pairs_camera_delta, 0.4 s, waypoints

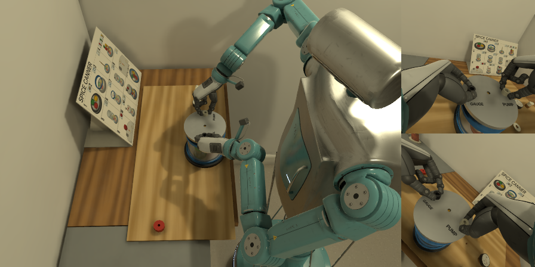R 16 -79 1333, 4 73 68, -98 16 -12, 6, tips 16 32 124, 16 61 125, 7 44 63. L 15 9 1266, -16 -26 95, 98 -16 12, 5, tips 16 -33 124, 16 -62 125, 7 -45 63. Base. Camera 1180, -1 -62 -79

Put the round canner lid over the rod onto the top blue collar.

R: position x=+1 y=+13 z=+17 rotation rx=+0.1 ry=+0.0 rz=+0.0 grip=-6 thumb thumb_x=+1 thumb_y=+15 thumb_z=-5 index index_x=+2 index_y=-14 index_z=-5 middle middle_x=+0 middle_y=+0 middle_z=+0 | L: position x=+1 y=+13 z=+16 rotation rx=+0.1 ry=+0.0 rz=+0.1 grip=-5 thumb thumb_x=+1 thumb_y=-13 thumb_z=-4 index index_x=+2 index_y=+11 index_z=-4 middle middle_x=+0 middle_y=+0 middle_z=+0
